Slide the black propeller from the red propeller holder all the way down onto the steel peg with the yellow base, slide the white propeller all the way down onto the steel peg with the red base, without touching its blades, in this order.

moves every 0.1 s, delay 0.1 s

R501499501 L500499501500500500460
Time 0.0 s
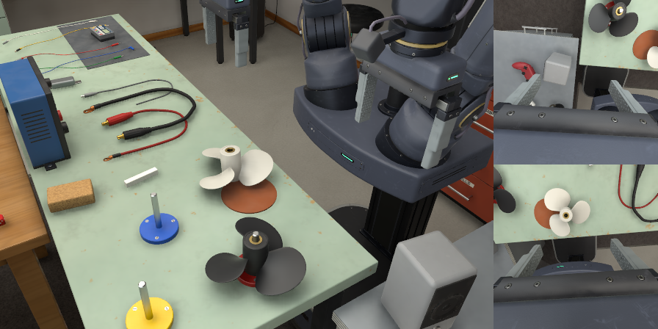C538 R488596452500600500448500585110e528535519 L547588368500600500448500586110e607537417

L496503502499500502460
R500500501 L488509504497500504460
L477518506496500506500
L466528508495500508472
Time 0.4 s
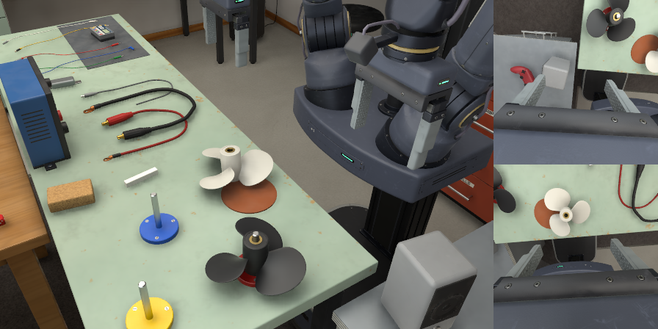C538 R488596451500600500448500585110e528535519 L543591369496600498448500585089e608537418

L459534509495500509500
L457534509494500510500
L456535510494500510500
L456535510494500511500
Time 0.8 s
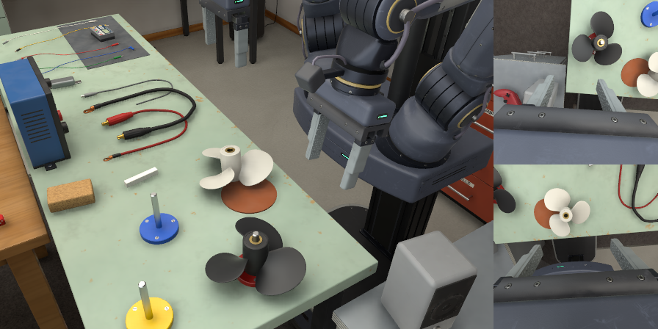C538 R487596451500600500448500585110e528535518 L525606372483598490448500585068e604538416

L458535509494500511500
L461536508494500510500
L467539507494500509500
L476540505495500508500
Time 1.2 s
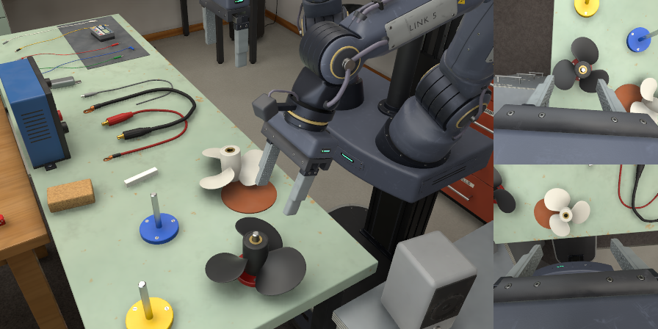C538 R487596451500600500448500585110e528535519 L507623375470593481448500585068e595539412

L485535504496501506500
L493528502498500504500
L498517501499500502500
L500507501
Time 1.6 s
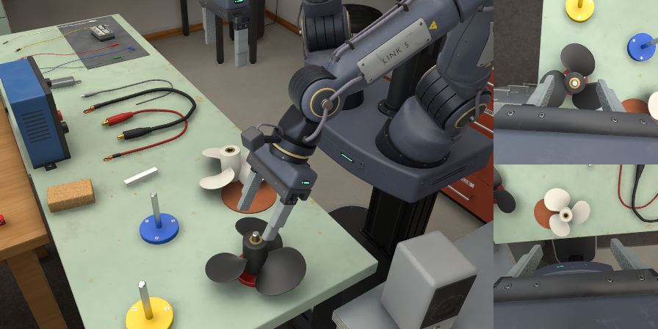C538 R487596451500600500448500585110e528535519 L501637376463590477448500585068e586542410

hold
L501499501
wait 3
L501498501
hold
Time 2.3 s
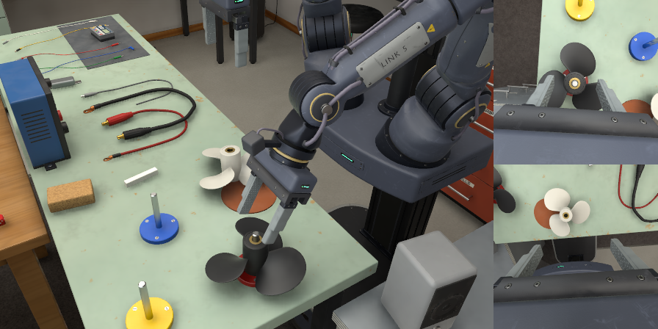C538 R487596452500600500448500585110e528535519 L501638376463590477448500586068e586542410

hold
L500500501
L500506501
L501512501
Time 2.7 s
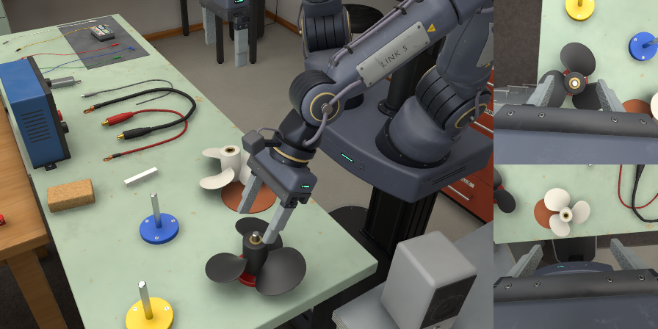C538 R487596452500600500448500585110e528535519 L501638376463590477448500586068e586542410

L501519501
L501523501
L500520501
L500512501
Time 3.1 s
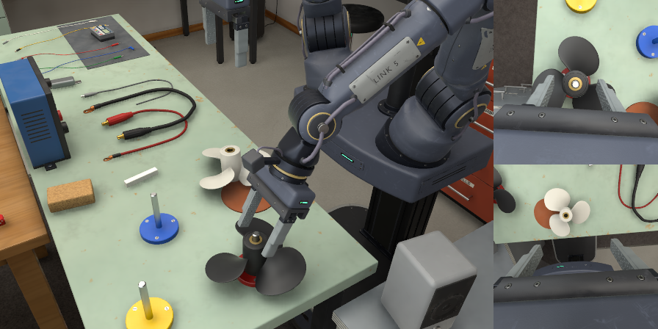C538 R487596451500600500448500585110e528535519 L501648377463590477448500586068e581544408

L501506501
hold
hold
L500499501500500500462
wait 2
L501499500
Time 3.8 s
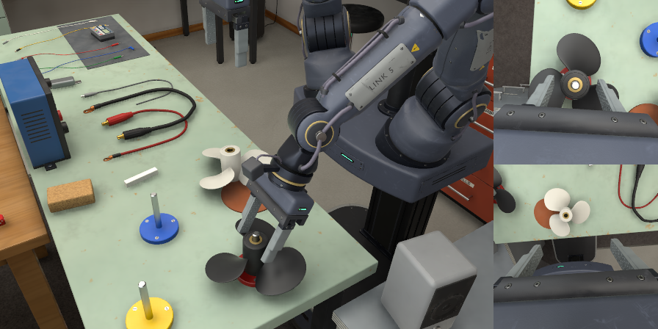C538 R487596452500600500448500585110e528535519 L501649377463590477448500586068e580545408

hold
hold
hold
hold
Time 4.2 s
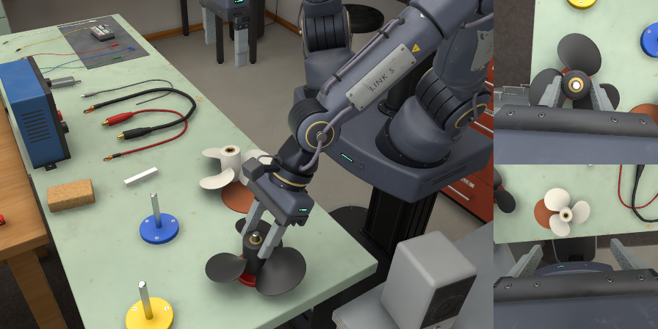C538 R487596451500600500448500585110e528535519 L501649376463590477448500586045e580545408

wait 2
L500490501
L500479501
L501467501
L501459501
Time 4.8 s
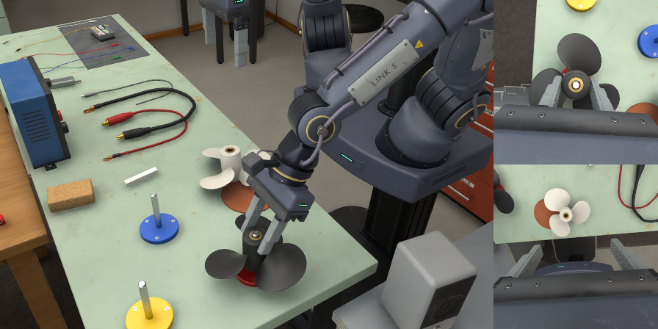C538 R487596451500600500448500585110e528535519 L501645376463590477448500586044e582544408

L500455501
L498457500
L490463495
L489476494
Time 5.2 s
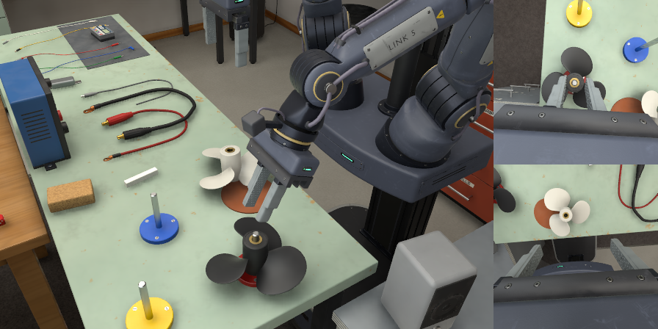C538 R488596452500600500448500585110e528535519 L501627376463590477448500586030e590540412

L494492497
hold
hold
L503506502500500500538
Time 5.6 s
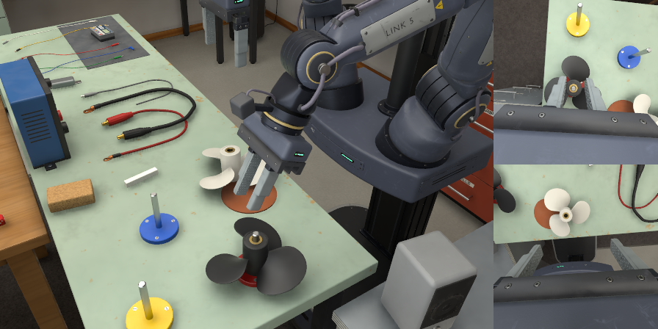C538 R487596451500600500448500585110e528535519 L498621374463590478448500586030e589540411

L505515503
L508526505
L508532505
L506528504
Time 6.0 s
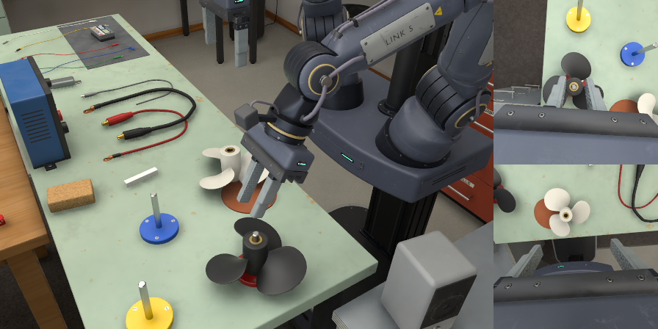C538 R487596452500600500448500585110e528535519 L500630376463590478448500586044e588541411

L504520503
L502509502
hold
hold
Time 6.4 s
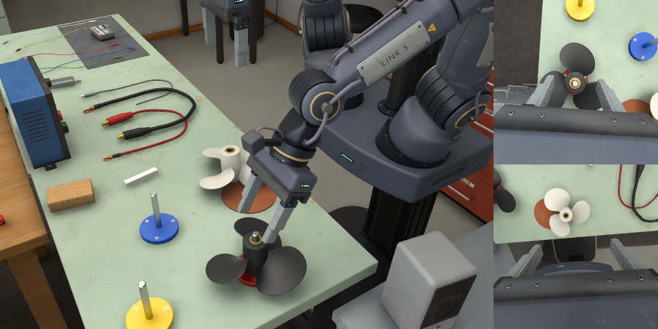C538 R487596451500600500448500585110e528535519 L501637376463590478448500586068e586542410

L500499501
L500500501
L500506500
L500513500
L501520501
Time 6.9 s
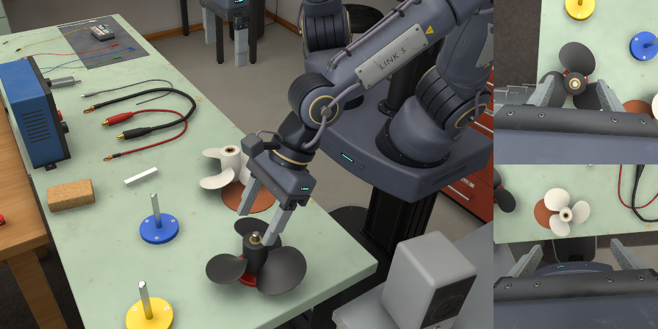C538 R487596452500600500448500585110e528535519 L501639376463590478448500586068e585542410

L501524501
L501520501
L500514501
L501506501
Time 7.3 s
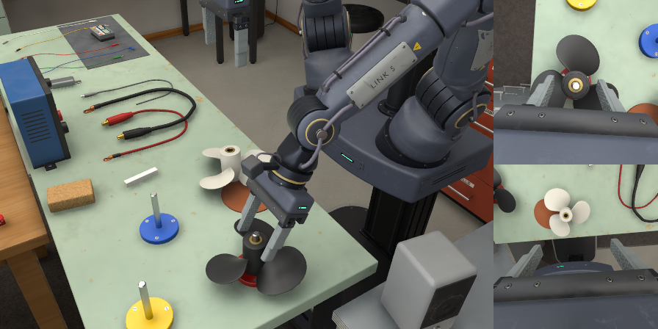C538 R487596451500600500448500585110e528535519 L501649376463590478448500586068e579545408

L501502501
hold
L500499501500500501462
hold
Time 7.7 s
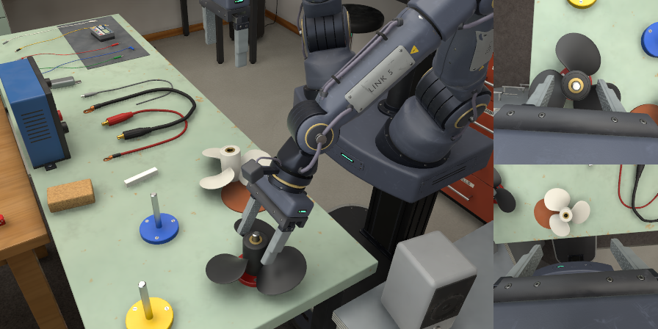C538 R487596452500600500448500585110e528535519 L501650376463590478448500586068e579545408

hold
hold
hold
hold
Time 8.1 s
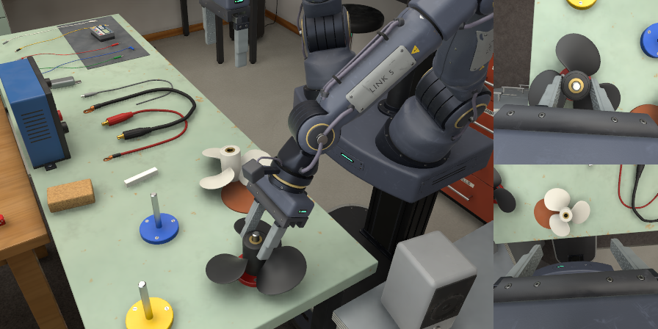C538 R487596451500600500448500585110e528535519 L501650376462590478448499586045e579545408

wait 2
L501491501
L501481501
L501473501
L501469501
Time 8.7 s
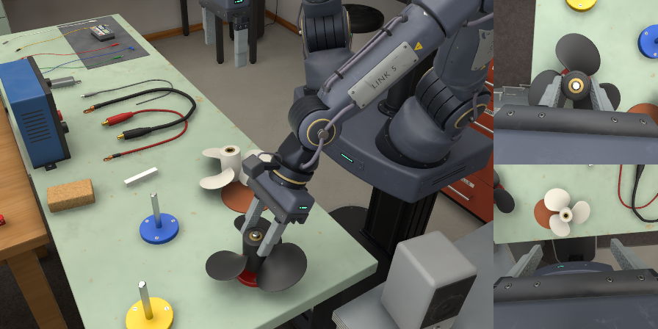C538 R487596451500600500448500585110e528535519 L501646376462590478448499586044e581544408

L501468501
L500469501
L500469501
L499469500499500500500
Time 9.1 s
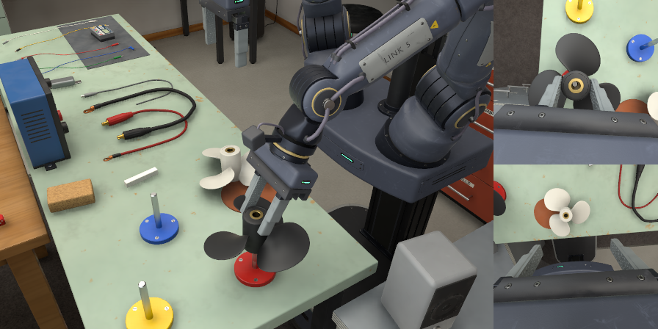C538 R487596451500600500448500585110e528535519 L501632376462590478448499586044e589541411

L494470496
L485472492
L472483484
L461494477
